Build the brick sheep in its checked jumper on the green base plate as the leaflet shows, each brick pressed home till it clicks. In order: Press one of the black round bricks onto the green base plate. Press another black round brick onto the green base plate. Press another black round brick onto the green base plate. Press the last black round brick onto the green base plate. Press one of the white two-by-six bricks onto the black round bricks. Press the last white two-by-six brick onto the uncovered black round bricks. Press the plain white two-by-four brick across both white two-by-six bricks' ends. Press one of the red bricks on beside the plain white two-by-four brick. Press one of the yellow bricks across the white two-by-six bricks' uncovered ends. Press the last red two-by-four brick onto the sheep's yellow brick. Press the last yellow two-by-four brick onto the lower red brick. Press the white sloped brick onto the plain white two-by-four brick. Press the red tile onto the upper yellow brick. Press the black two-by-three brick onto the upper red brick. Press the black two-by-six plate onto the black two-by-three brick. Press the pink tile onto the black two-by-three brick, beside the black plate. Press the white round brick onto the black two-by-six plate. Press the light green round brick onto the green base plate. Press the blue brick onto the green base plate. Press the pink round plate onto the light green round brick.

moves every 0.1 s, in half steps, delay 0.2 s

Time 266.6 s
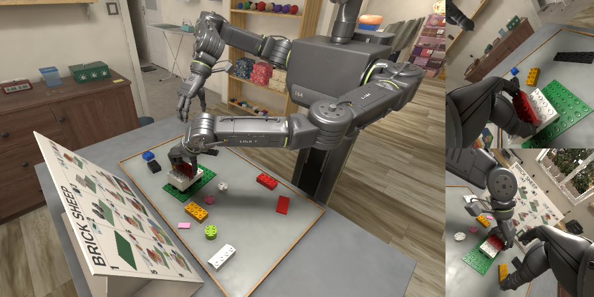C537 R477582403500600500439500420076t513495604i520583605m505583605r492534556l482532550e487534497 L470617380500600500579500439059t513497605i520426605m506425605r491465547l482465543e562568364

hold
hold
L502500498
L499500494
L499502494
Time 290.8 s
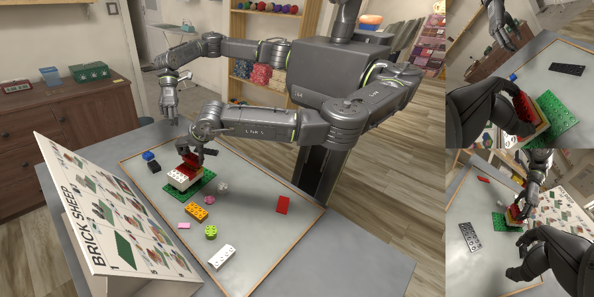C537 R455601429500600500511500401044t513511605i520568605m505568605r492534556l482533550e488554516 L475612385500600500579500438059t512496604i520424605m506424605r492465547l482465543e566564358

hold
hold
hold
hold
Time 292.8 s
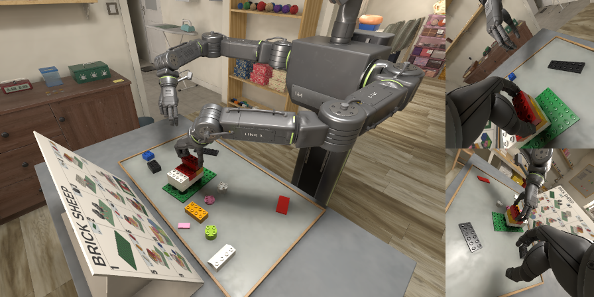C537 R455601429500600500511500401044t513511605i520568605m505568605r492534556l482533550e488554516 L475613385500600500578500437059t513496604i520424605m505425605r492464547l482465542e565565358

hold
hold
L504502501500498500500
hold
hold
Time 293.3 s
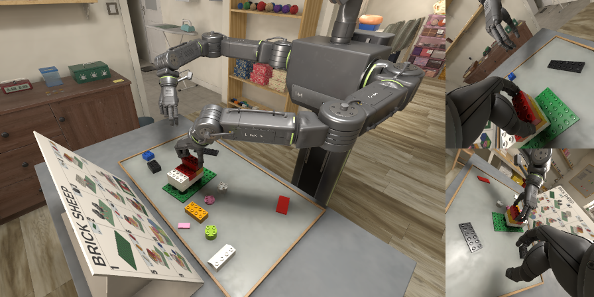C537 R455601429500600500511500401044t513511605i520568605m505568605r492534556l482533550e488554516 L475613385500600500578500437059t513496604i520425605m505425605r492464547l482465542e565566358

L504502501500498500500
Lt500486499i499507500m501507499
L504500499t500495500i500502500m500502500
L504498499t500501500i500499500m500499500
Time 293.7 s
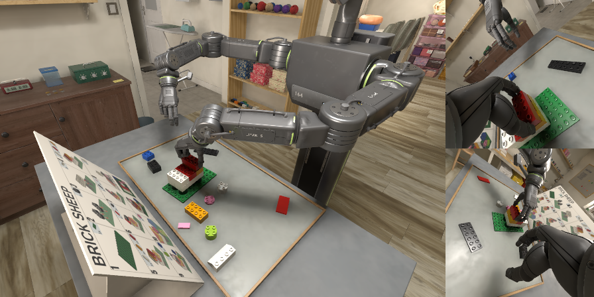C537 R455601429500600500511500401044t513511605i520568605m505568605r492534556l482533550e488554516 L475613385500600500579500438060t512497604i520424605m505424605r492464547l482465542e565565358

L504496499t501501500i500499500
Lt501502500i500498500m500498500
Lt500502500i500498500m500498500
Lt500506500i500495500m500495500r500501501l500500501
L504492501t500505500i500496500m500496500r500502503l501502502
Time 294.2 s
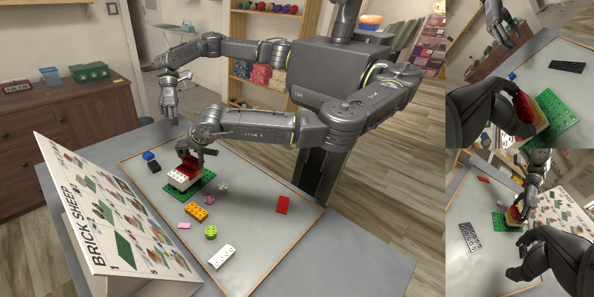C537 R455601429500600500511500401044t513511605i520568605m505568605r492534556l482533550e488554516 L475613385500600500579500438064t512499604i520422605m505422605r492464547l482465542e566565358

L504484501m500498500r500501505l500501503
L504474501l501502504
L502468502t500496500i500504500m500503500r500500506l500501506
L495468505t500490500i500509500m500509500
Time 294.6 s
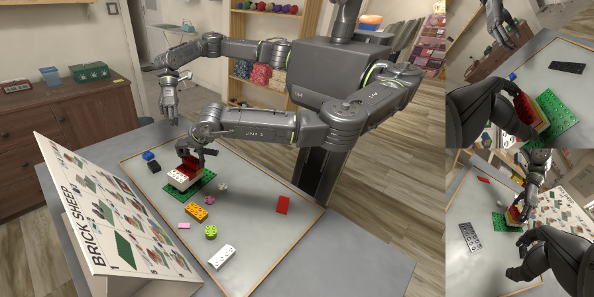C537 R455601429500600500511500401044t513511605i520568605m505568605r492534556l482533550e488554516 L475611385500600500579500438073t512504604i520418605m505418605r492466551l482467546e566564358

L487470513t500496500i500502500m500502500
L478478519t500491501i500504501m500504500r499500500l500499500
L473488525t500496500i500505500m500504500r499500500
L475502524t500496500i500505500
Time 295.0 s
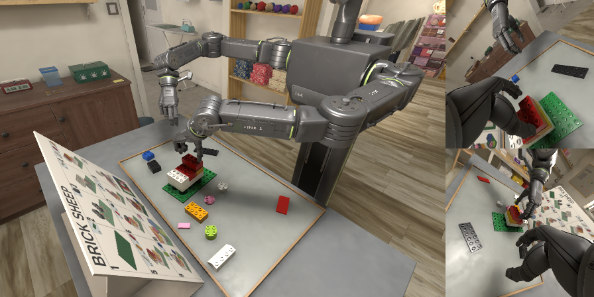C537 R455601429500600500511500401044t513511605i520568605m505568605r492534556l482533550e488554516 L473607387500600500579500438061t512496605i520423605m505423605r492466555l482467550e564562360

L480510519i500503500m500504500l501500500
L489516513t500496500i500501500m500503500r501500500
L495518507t501489499i500505500m500506499r501500498l500500499
L499522504t500498500i500501500m500502500r501500500l500500501
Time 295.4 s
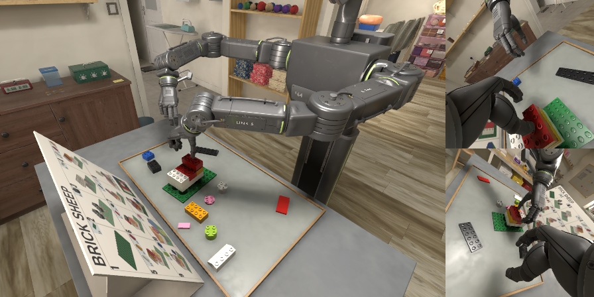C537 R455601429500600500511500401044t513511605i520568605m505568605r492534556l482533550e488554516 L469608390500600500579500438050t512492605i520429606m505429605r491466555l482467550e560563366

L500526502t500504500m500499500r500500501l500500501
L502528502
L502532502t499506500
L502536498t500506501
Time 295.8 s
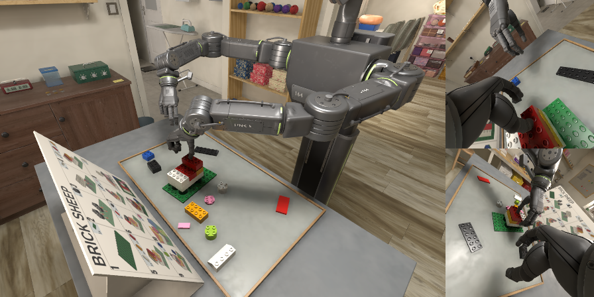C537 R455601430499600500511500401044t513511605i520568605m505568605r492534556l482533550e488554516 L468610391500600500579500438046t513488604i520430606m505430605r492466555l482467550e559564368

L501536496t501506501
Lt501506501
L503532495t502507501
L505520493
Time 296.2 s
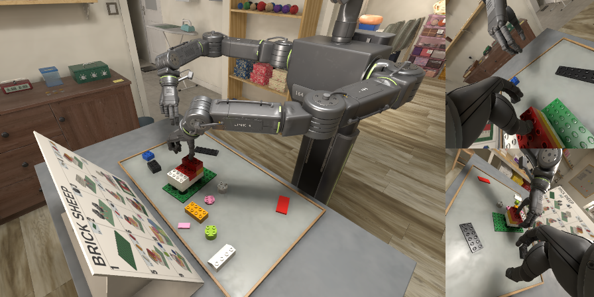C537 R456601430499600500511500401044t513511605i520568605m505568605r492534556l482533550e488554515 L468611391501600499579498438047t511490604i520430606m505430605r492466556l482467550e558565370

L506504490t503508502e510500481
L508488488t504508502e515490476
L510472488
L513464493t502507500
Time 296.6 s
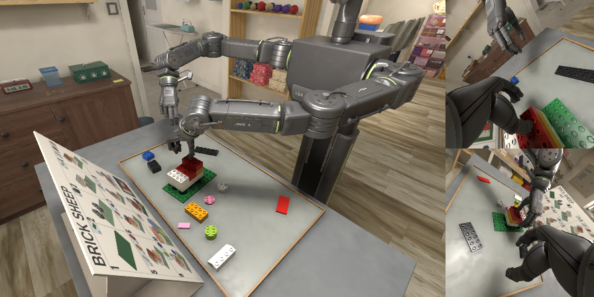C537 R455602429500600500511500401044t513511605i520568605m505568605r492534556l482533550e488554515 L468611390502600499579498438049t513492605i520430606m505430605r492466556l482467550e559564368

L512460497t500501499
Lt499497499
Lt498495499
L504494499
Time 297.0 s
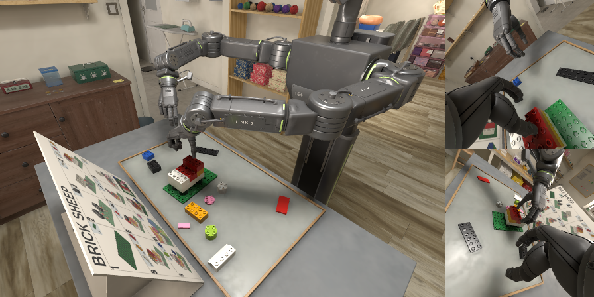C537 R455601429500600500511500401044t513511605i520568605m505568605r492534556l482533550e488554516 L470606389500600500579500438054t514496605i520430606m505430605r492466556l482467550e560561365

L503498497
hold
hold
L508484490
